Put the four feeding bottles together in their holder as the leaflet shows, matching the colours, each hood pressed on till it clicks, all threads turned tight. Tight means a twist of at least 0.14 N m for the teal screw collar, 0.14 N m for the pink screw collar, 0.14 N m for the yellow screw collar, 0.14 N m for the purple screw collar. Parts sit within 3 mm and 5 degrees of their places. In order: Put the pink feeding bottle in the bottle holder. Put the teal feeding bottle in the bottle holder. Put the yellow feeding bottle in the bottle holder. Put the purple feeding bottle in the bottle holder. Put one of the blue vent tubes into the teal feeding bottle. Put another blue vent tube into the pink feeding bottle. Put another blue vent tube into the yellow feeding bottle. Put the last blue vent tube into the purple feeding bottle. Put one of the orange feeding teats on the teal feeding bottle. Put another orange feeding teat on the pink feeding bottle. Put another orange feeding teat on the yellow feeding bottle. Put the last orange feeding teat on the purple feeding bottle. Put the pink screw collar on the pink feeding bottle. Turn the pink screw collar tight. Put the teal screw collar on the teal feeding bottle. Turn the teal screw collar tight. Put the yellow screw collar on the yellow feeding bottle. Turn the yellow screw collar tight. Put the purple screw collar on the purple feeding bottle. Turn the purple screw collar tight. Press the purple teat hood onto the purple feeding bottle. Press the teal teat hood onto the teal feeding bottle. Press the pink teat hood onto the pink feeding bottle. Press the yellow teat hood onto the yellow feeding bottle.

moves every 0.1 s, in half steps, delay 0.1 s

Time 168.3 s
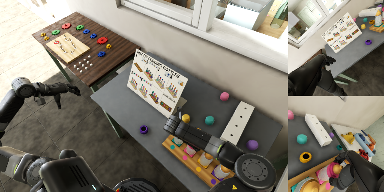C554 R540707324500600500598500478044t514516624i524576625m506576625r490543556l478542551e564636273 L383669374500600500427501431096t515512623i521394624m504394625r487393622l472396602e317653305

hold
R501502499500514500500e490482507
R501502499500524500500e485474513
R501502499500522500500
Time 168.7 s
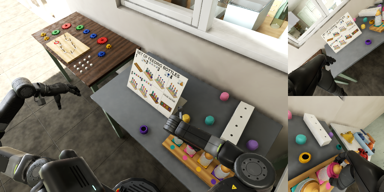C554 R540707323500600500597500476044t514516624i524576625m506576625r490543556l478542551e563635274 L383669374500600500427500431096t515512623i521394624m504394625r487393622l472396602e317653305

hold
Rt509535490
hold
hold
